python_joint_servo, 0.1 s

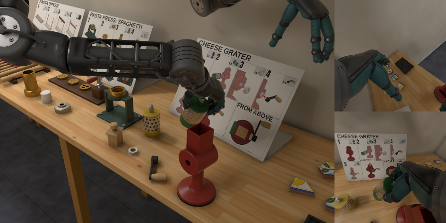R joints 30 19 -57 83 69 -64 -15, 398 37 209, -47 10 -88, 42 90 -12, 51, tips 15 15 124, 21 81 126, 4 82 125, -12 76 122. L joints 24 13 -18 103 19 -83 17, 589 137 391, -2 -14 -99, -99 15 0, 96, tips 15 12 123, 21 -106 124, 4 -106 125, -13 -107 122. Torso joints 689. Camera 865 -547 637, -61 60 -52, 71 71 0
right.servo_j([0.516, 0.336, -0.990, 1.443, 1.209, -1.115, -0.269])
right.gripper.move(0.051)
right.move_thumb(0.015, 0.015, 0.124)
right.move_index(0.021, 0.081, 0.126)
right.move_middle(0.004, 0.082, 0.125)
right.move_ring(-0.012, 0.076, 0.122)
left.servo_j([0.426, 0.223, -0.314, 1.792, 0.338, -1.456, 0.300])
left.gripper.move(0.096)
left.move_thumb(0.015, 0.012, 0.123)
left.move_index(0.021, -0.106, 0.124)
left.move_middle(0.004, -0.106, 0.125)
left.move_ring(-0.013, -0.107, 0.122)
torso.move(0.689)

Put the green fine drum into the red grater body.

right.servo_j([0.482, 0.369, -0.934, 1.474, 1.209, -1.051, -0.053])
right.gripper.move(0.037)
right.move_thumb(0.017, 0.041, 0.119)
right.move_index(0.020, 0.066, 0.124)
right.move_middle(0.005, 0.073, 0.124)
left.servo_j([0.396, 0.220, -0.303, 1.784, 0.384, -1.420, 0.273])
